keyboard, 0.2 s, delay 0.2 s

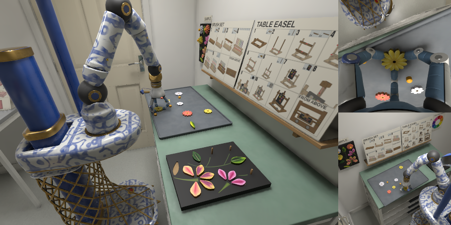R -91 462 874, 0 100 -1, 62 1 78, 48, tips 0 -32 135, 28 15 134, -28 15 134. Base. Camera 470, -3 49 87, 100 6 0

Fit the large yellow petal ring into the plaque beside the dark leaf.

> d7 r27 s12 e1 x15
